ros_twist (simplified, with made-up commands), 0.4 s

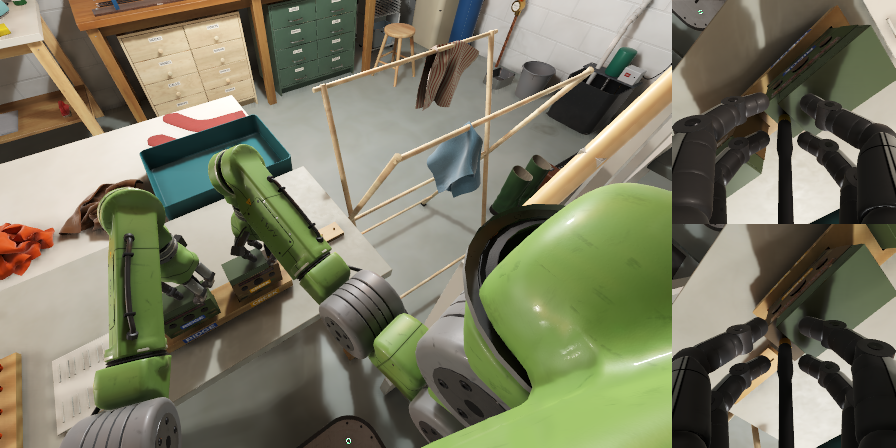R 522 -118 1009, 0 0 -100, 70 72 0, 24, tips 19 -20 147, 18 20 147, -18 20 147, -18 -20 147. L 521 53 1008, 1 0 -100, 70 72 0, 24, tips 18 20 147, 18 -20 147, -18 -20 147, -18 20 147. Base. Camera 97 -41 1622, 52 -34 -78, -54 -84 0

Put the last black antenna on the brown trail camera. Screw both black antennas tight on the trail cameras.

right_twist: {linear: {x: -0.011, y: -0.032, z: 0.001}, angular: {x: 0.01, y: 0.00, z: 1.91}}
right_gripper: {position: 0.024}
right_thumb: {thumb_x: 0.000, thumb_y: 0.000, thumb_z: 0.000}
right_index: {index_x: 0.000, index_y: 0.000, index_z: 0.000}
right_middle: {middle_x: 0.000, middle_y: 0.000, middle_z: 0.000}
right_ring: {ring_x: 0.000, ring_y: 0.000, ring_z: 0.000}
left_twist: {linear: {x: -0.009, y: -0.033, z: 0.001}, angular: {x: 0.00, y: 0.00, z: 1.90}}
left_gripper: {position: 0.024}
left_thumb: {thumb_x: 0.000, thumb_y: 0.000, thumb_z: 0.000}
left_index: {index_x: 0.000, index_y: 0.000, index_z: 0.000}
left_middle: {middle_x: 0.000, middle_y: 0.000, middle_z: 0.000}
left_ring: {ring_x: 0.000, ring_y: 0.000, ring_z: 0.000}
cmd_vel: {linear: {x: 0.000, y: 0.000}, angular: {z: 0.000}}
